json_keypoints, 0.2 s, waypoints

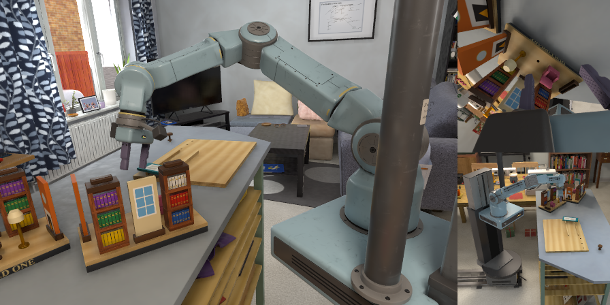R 434 440 144, -14 30 -94, 61 -72 -32, 67. Camera -281 599 393, 80 -50 -32, -54 -84 -4
{"arm": {"points": [450.2, 403.6, 257.1, 407.1, 471.1, 157.6, 460.7, 408.1, 129.9]}}

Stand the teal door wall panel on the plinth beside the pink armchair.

{"arm": {"points": [461.3, 398.9, 256.3, 423.8, 468.3, 155.9, 466.1, 397.0, 128.7]}}
